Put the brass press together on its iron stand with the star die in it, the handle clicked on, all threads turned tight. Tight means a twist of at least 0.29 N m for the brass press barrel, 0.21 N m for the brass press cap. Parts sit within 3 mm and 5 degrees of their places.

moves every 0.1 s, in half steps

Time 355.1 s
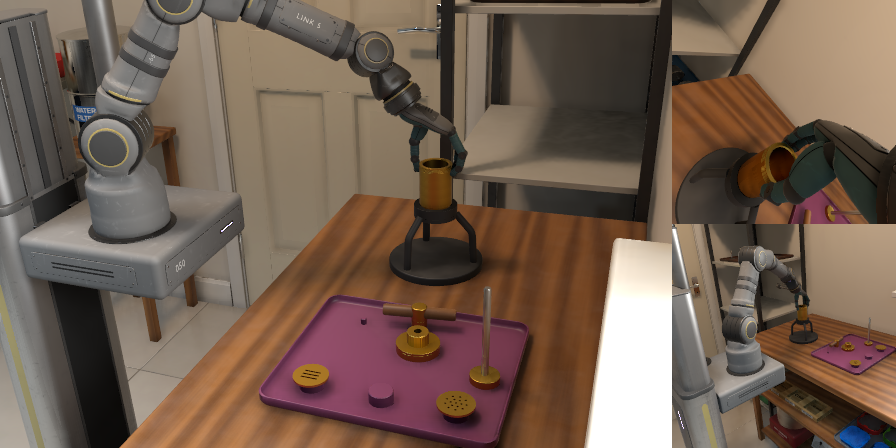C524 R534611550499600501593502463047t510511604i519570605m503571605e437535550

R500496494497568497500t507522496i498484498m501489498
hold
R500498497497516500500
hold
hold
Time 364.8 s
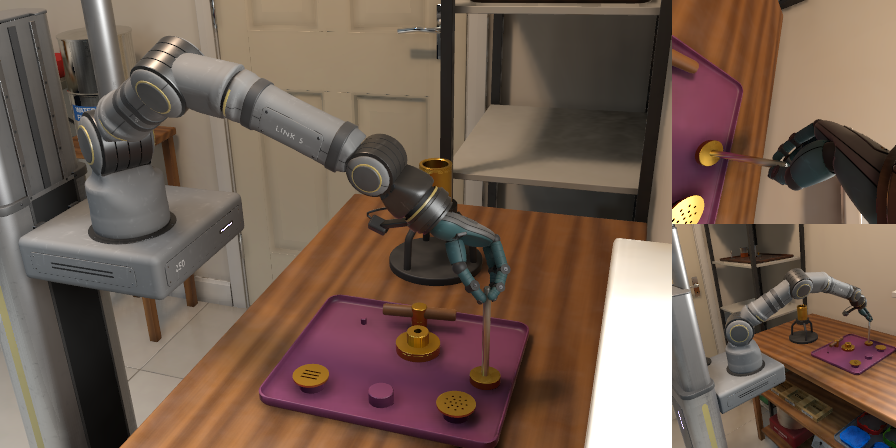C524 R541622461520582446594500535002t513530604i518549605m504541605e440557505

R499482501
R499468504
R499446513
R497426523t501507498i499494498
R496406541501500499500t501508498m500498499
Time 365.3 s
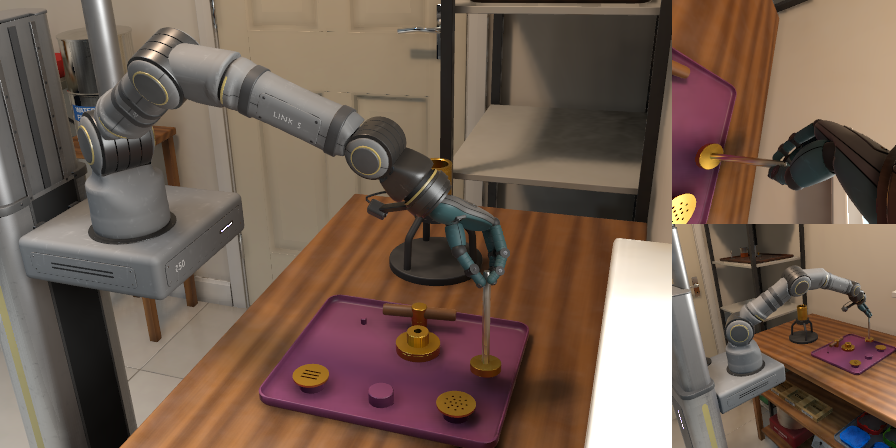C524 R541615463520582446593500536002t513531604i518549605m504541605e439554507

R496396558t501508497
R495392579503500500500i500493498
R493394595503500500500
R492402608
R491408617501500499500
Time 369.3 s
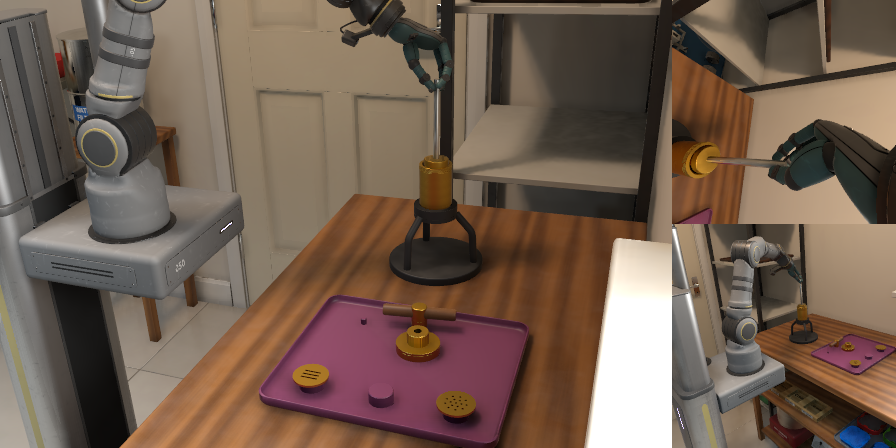C524 R535576550523584451593495535001t513531604i518548605m503540605e424529546

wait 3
Rt501504499i499496499
R500500497t501500500i500499500m500499500
Rt500499500i500501500m500501500
R500500497503500500500t500498500i500502500m500502500
R500498497513498501500t500498500i500502500m500503500
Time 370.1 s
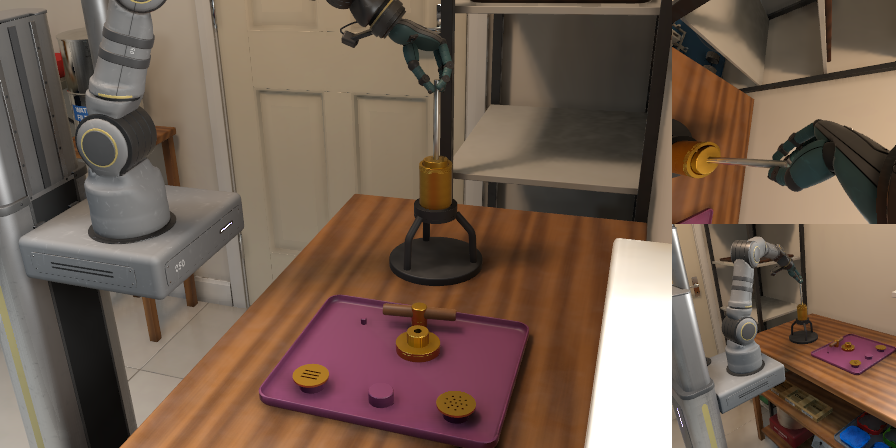C524 R535577550523584451593495535003t513529604i518550605m503541605e424529546

R501496496527498501500t500497500i500503500m500504500
R503494494538496501500t500492500i500508500m500513500
R503494494542496500500t500486500i500513500m500519500e498500473
R503494494544494501500t500482500i500517500m500521500
R503494494544494501500i500514500m500517500
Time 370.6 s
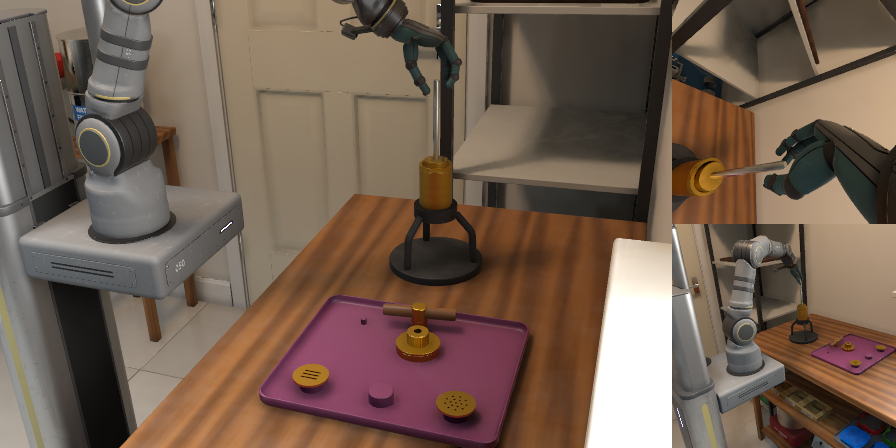C524 R535577550523592470593489536026t512519604i518560606m503556605e423529542

R503494494544494501500t500492500i499507500m500511500
R503494494544496501500
R503496494542496500500m500502500
R503496494538496498500
R501496496527496498500
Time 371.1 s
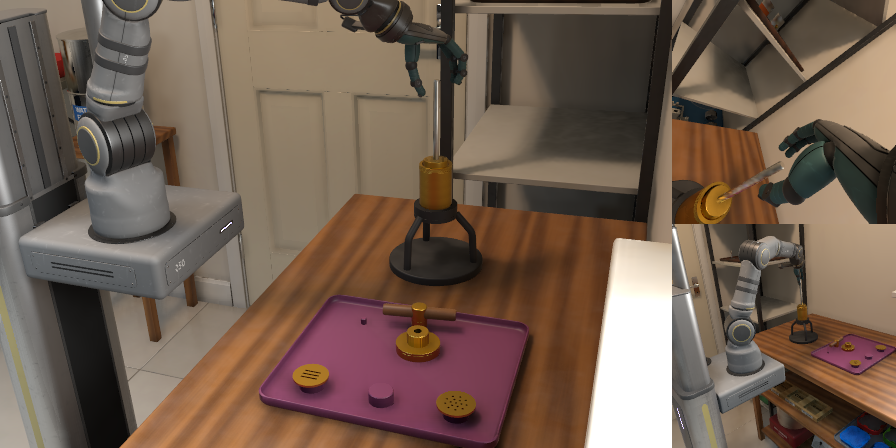C524 R536576550523597502592478534048t512509604i517570606m503570605e424530536

R500498497514498500500
hold
hold
hold
R504520501t500495500i500506500m500506500
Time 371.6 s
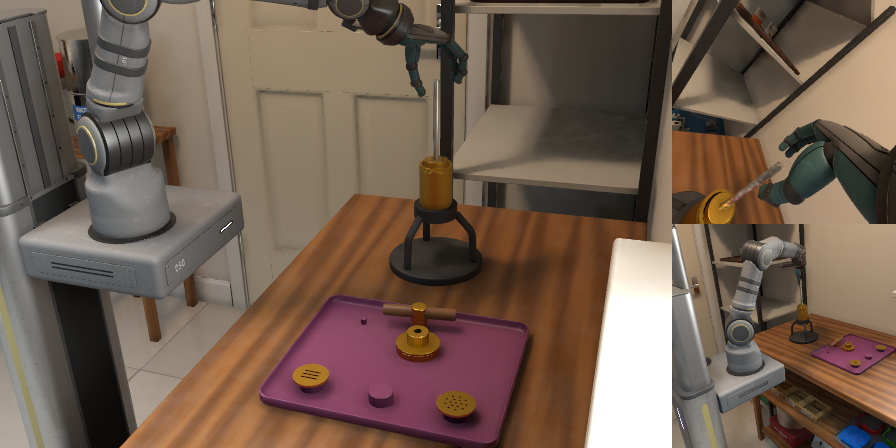C524 R536576550523597508591476533049t512508604i517570606m503570605e424530534

R510542504t500489500i500511500m500511500
R513562507t500484500i500516500m500516500
R516568507t500485499i500514499m500515500
R513562507i500509498
R509554506
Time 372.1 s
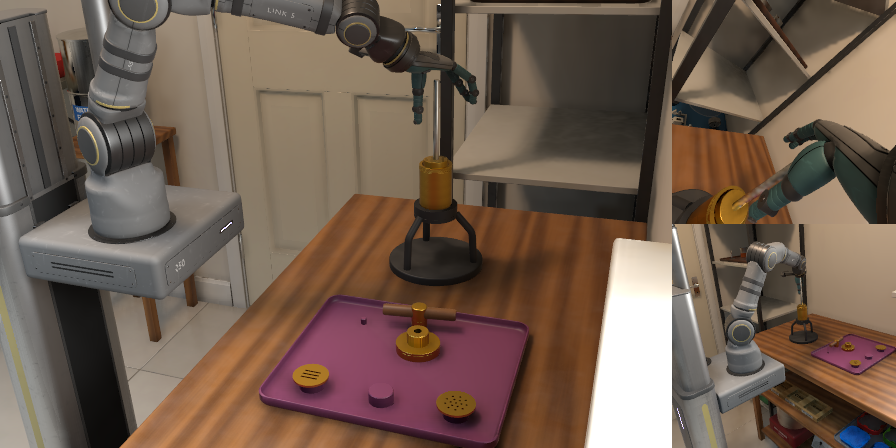C524 R538588552523597508591476533081t512491604i517587605m503589606e428532532

R506544503
R501538501
R497542497500500506500
R494550494499500510500
R491564492496500516500
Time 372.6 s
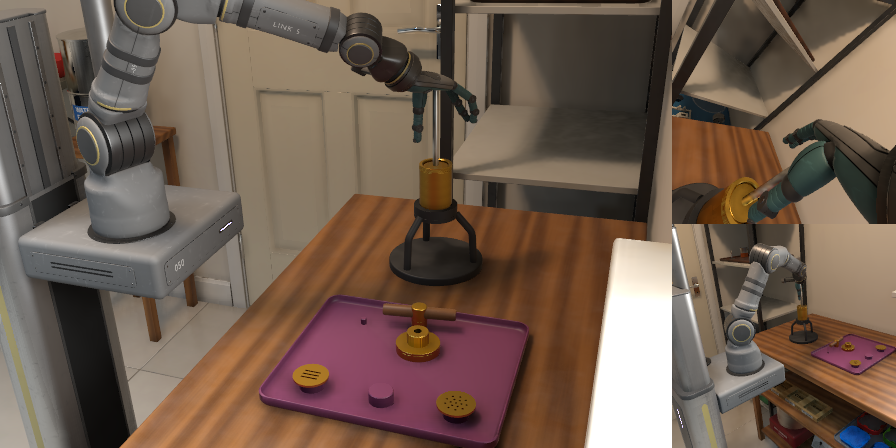C524 R538595552521598508592478533081t512490603i517586605m503589606e430534530

R490570490494500517500
R490574490494500514500
R493574493497500511500
R496570493499500507500
R499564496
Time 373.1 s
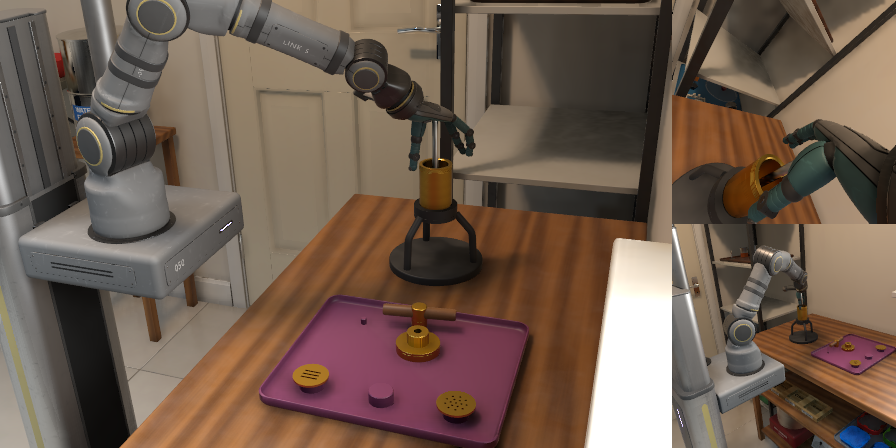C524 R536607551512599505593487534081t512490603i517586605m503589606e435536530

R499554496
R499546499
R499532499
hold
hold
hold
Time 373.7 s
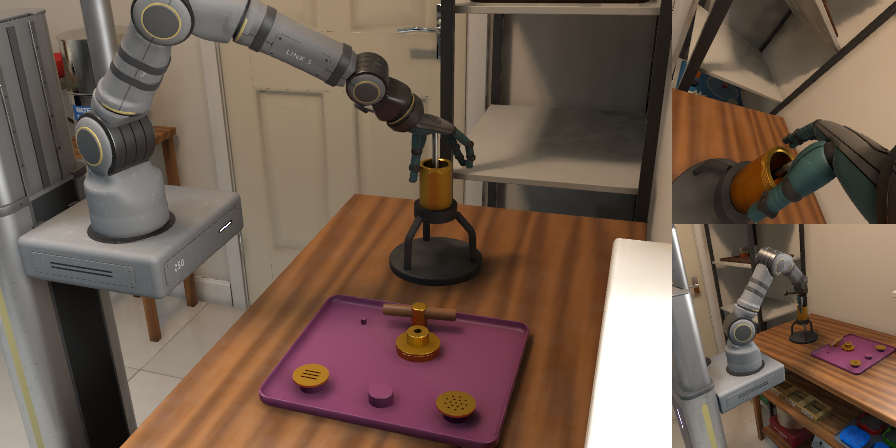C524 R536613550512599504593487533081t512490603i517586605m503589606e437538529

R499486499t500509501i500496500m500495500
R499448499t500515501i500491500m500489500
R500408500t500515501i500491500m500489500
R499382499t500511500m500489500
R499394493499502499500t500498500i501494499m500488500
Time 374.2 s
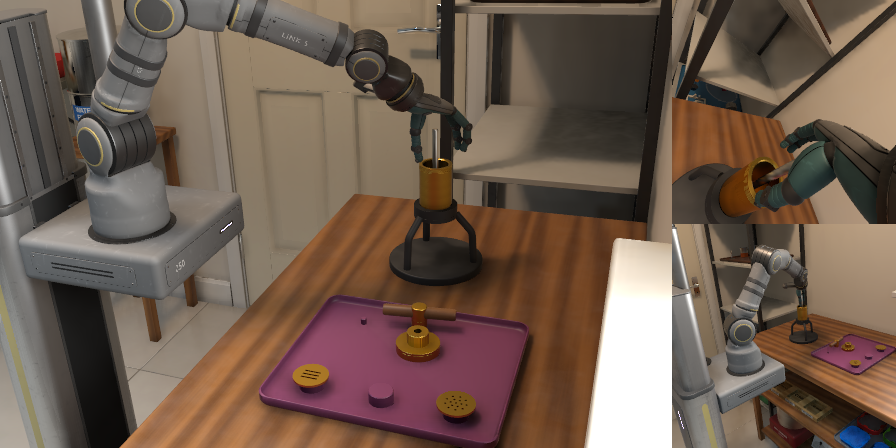C524 R536602551511599504593488534060t512504605i517575606m503578606e433535531

R496426482497506503500i501491500m500489500
R491468455492514506500t501512499i500496500m500498499
R486506429489520509500t500502500i500501500m500498500
R481536405483528511500t500507500i500498500m500498500
R477556393480532511500t500503500
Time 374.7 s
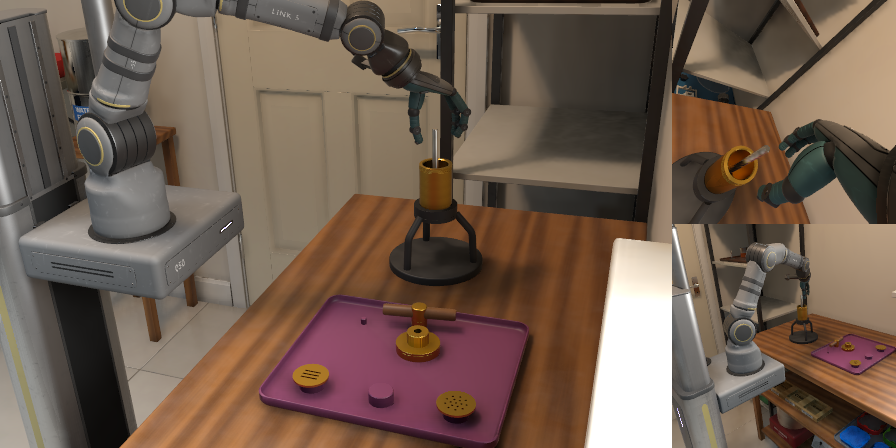C524 R534595541507600498597493525050t513507605i518570606m503569605e430533534

R474568387477534511500t500504500
R474574384476536510500t500504500
R474578384476536510500t500510499i500493499m500496499
R474580387475536509500t502524495i499483497m500491498
R474582387473534507500t500500499i500501500m500501500
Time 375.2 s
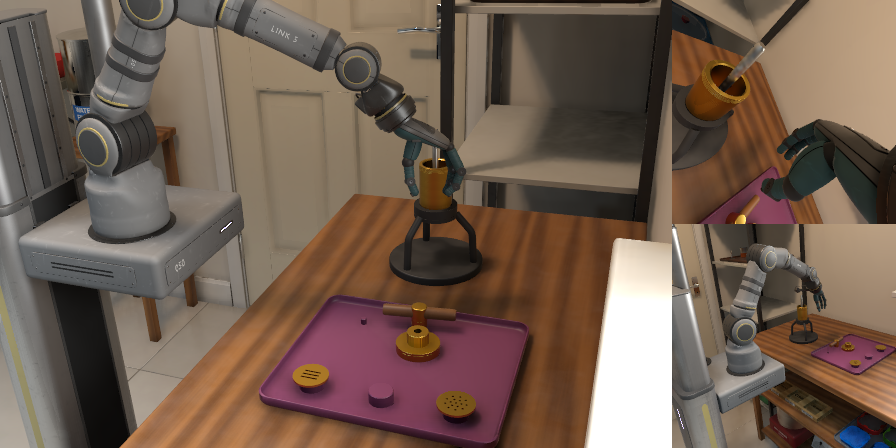C524 R529610517497598481600503500031t513519604i518561605m503563605e432534535

R474582390472534506500t500493501m500503501
R474584390472534506500
R475586391470534504500i500504500
R478588394472534503500
R480584401470532502500
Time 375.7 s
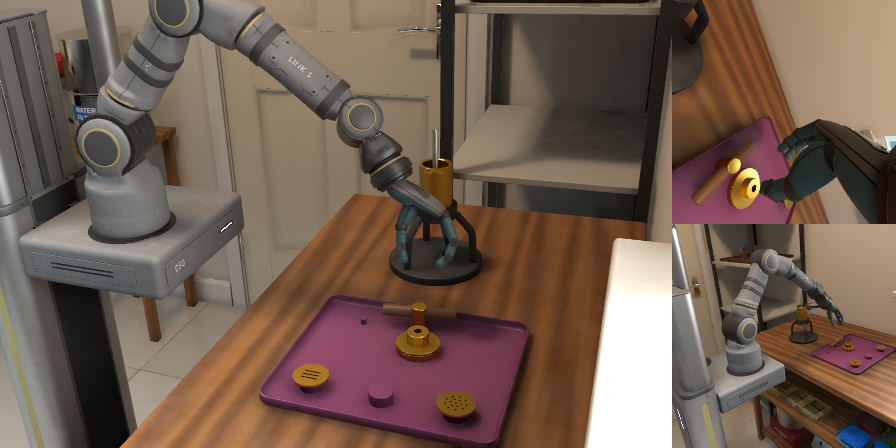C524 R524628494487593465597504475041t513512605i518567606m503566605e443539539

R483572418475526500500
R487554439479518499500
R493532465487510499500
R497516483
R499506493497502500500
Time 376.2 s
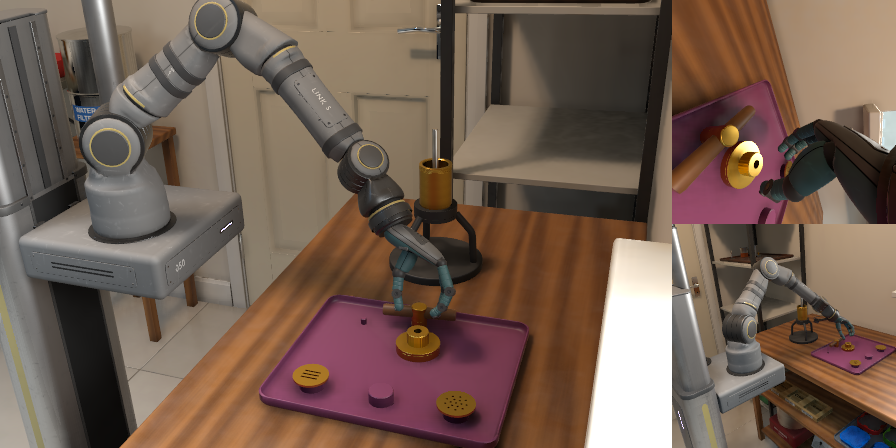C524 R521639482482588455593500463042t513512605i518567605m503566605e453548547

R500502497
hold
hold
R500514500
R500528500
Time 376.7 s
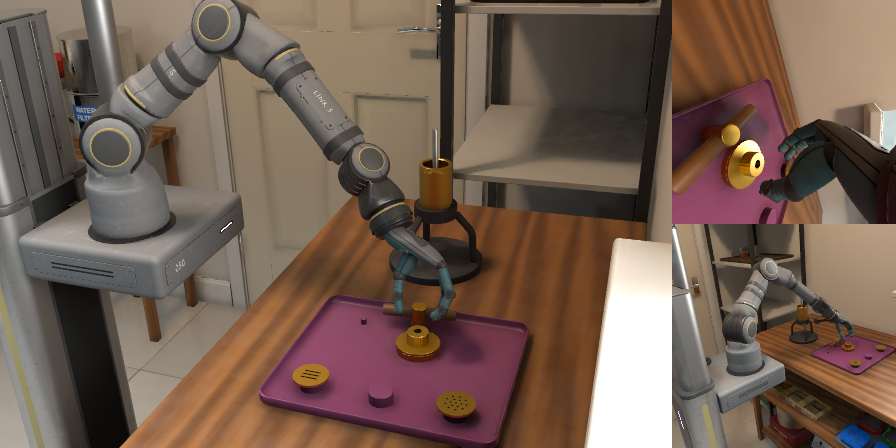C524 R521639482482587455593500463042t513512605i518567605m503566605e454549547

R500540500
R500542500
R500540500
R499534499
R501522499
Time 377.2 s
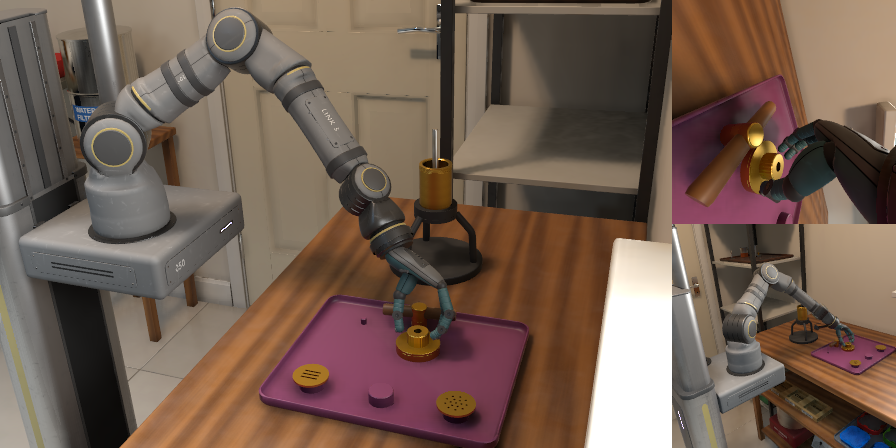C524 R521648482481587455593500463042t513512605i518567605m503566605e458555550

hold
hold
R499500499
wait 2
Rt500507500i500495500m500495500
hold
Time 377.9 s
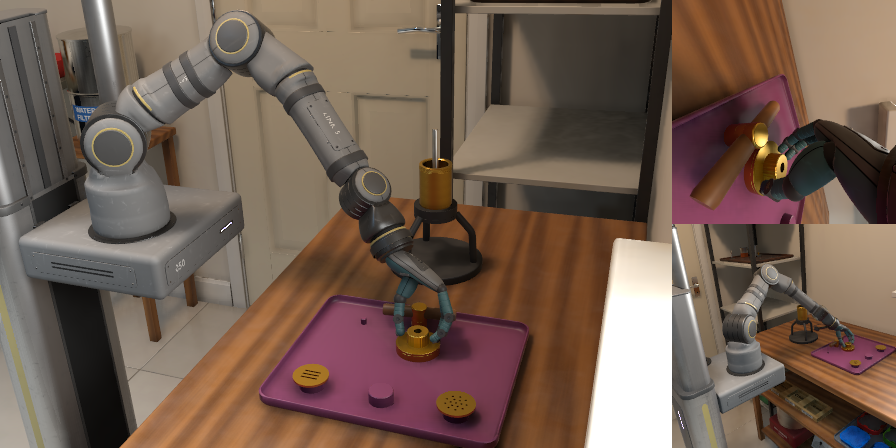C524 R521649482482587455593500463037t513515605i518565606m503564606e459556551

Ri500495500m500494500
Rt500506500i500494500m500494500
Rt500505500i500494500m500494500
Rt500500499i500494500m500497500
Rt500504499i500498499m500498499
